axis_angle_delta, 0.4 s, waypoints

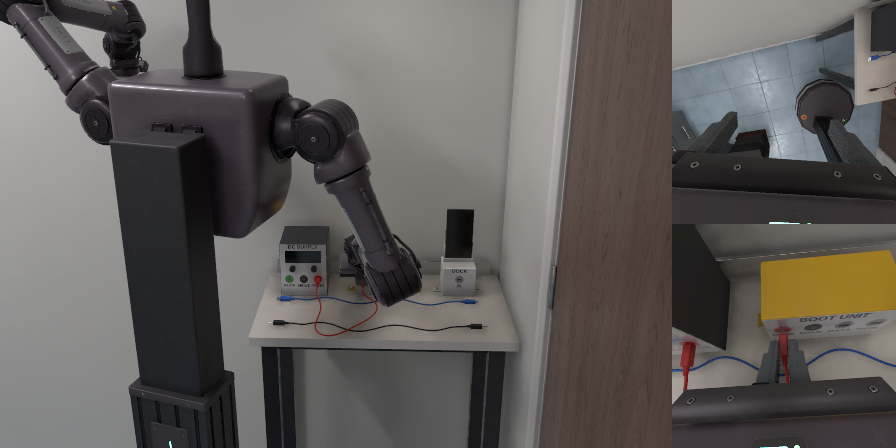R 530 -136 58, 64 20 -74, 30 -95 0, 10. L 369 413 454, 0 0 -100, 0 -100 0, 110. Base. Camera -1118 -700 874, 87 34 -35, 35 -93 -1

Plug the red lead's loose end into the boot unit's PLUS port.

right position: 1.8 0.5 0.2; rotation: 0.28 -0.91 -0.32 1.3; gripper: 0.0
left position: 0.2 0.1 -0.1; rotation: -0.14 0.99 0.05 0.2
base: 0.0 0.0 0.0
